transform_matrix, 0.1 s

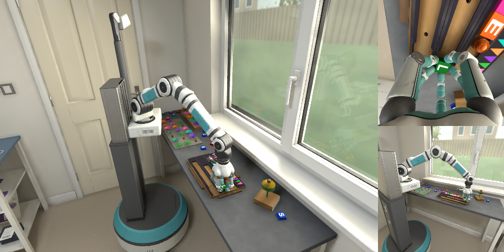R 472 -516 35, 1 -2 -100, 93 -36 2, 30, tips 0 -21 146, 23 -7 147, 14 20 147, -14 19 147, -22 -7 146. Base. Camera 253 -1343 776, 7 90 -42, 99 -10 -6
matrix: 0.362 0.932 0.010 0.472 0.932 -0.362 -0.024 -0.516 -0.019 0.018 -1.000 0.035; gripper: 0.030; thumb: 0.000 -0.021 0.146; index: 0.023 -0.007 0.147; middle: 0.014 0.020 0.147; ring: -0.014 0.019 0.147; little: -0.022 -0.007 0.146
base: 0.000 0.000 0.000

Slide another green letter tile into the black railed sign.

matrix: 0.363 0.932 0.010 0.472 0.932 -0.362 -0.023 -0.516 -0.017 0.018 -1.000 0.034; gripper: 0.032; thumb: 0.000 -0.023 0.146; index: 0.023 -0.007 0.146; middle: 0.015 0.021 0.147; ring: -0.014 0.020 0.147; little: -0.024 -0.008 0.146
